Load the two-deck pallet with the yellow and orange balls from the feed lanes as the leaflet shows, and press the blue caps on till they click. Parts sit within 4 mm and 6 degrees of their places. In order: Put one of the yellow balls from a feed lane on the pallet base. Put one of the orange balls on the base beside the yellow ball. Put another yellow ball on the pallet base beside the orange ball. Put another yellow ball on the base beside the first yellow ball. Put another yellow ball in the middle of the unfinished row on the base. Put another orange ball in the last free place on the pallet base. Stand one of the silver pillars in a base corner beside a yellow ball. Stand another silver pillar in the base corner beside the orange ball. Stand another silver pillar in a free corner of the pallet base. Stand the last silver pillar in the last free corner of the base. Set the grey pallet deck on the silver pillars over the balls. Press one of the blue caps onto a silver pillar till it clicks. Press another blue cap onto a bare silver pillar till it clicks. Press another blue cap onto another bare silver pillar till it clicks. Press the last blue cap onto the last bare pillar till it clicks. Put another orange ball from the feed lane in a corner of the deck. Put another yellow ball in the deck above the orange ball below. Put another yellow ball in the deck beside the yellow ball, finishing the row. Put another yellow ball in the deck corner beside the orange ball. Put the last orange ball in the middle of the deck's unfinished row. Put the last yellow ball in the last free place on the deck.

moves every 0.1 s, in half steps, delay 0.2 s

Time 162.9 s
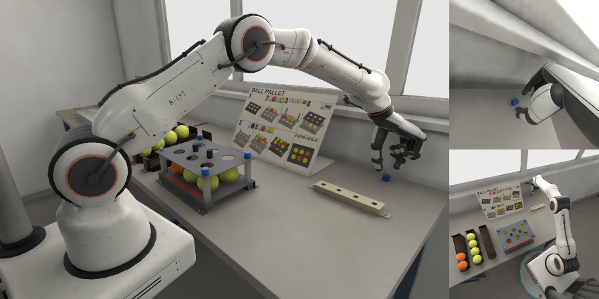C522 R628596440499600500599501511022t521536676i521597678m509562605r486557594l470556585e508502385

hold
hold
hold
hold
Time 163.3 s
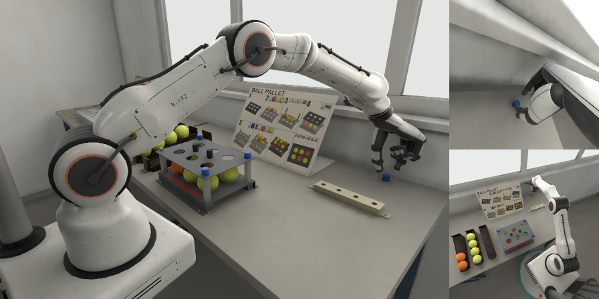C522 R628597441500600500599500511022t521536676i521597678m509562605r486557594l470556585e508502386

R496498500
R494498501
hold
hold
hold
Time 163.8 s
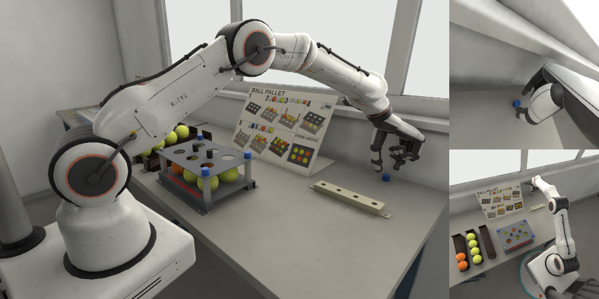C522 R628597441500600500599500511022t521536676i521597678m509562605r486557594l470556585e508502386

R499506497
R499516494
R499522494
R499524497
R498518499
